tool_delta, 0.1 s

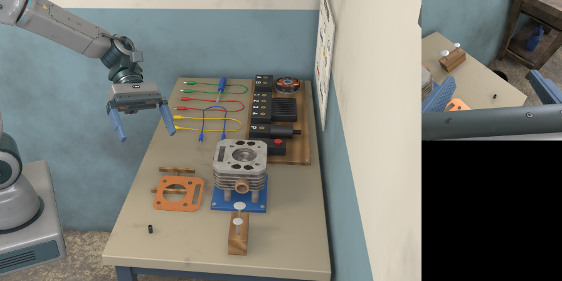R -158 551 922, 35 54 -77, -82 -22 -52, 110. Base. Camera 1619, -2 53 85, 100 3 0

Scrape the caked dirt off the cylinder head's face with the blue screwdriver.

R500502500500500500500 B493500567
